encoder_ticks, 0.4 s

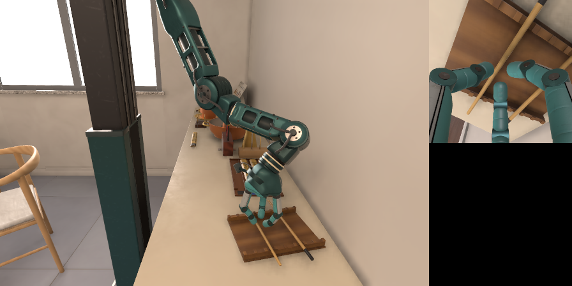R joints 41 23 56 -30 -106 -50, 325 -281 53, 0 0 -100, 99 15 0, 20, tips 0 -18 152, 16 9 152, -16 9 152. Torso joints 833. Base. Camera 161 -778 460, 7 93 -35, 100 -7 1
2509,2308,2691,1703,843,1474,20,0,-18,152,16,9,152,-16,9,152,833,0,0,2048

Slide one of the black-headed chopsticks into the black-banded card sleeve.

2507,2330,2608,1709,896,1508,20,0,-18,152,16,10,152,-16,10,153,833,0,0,2048
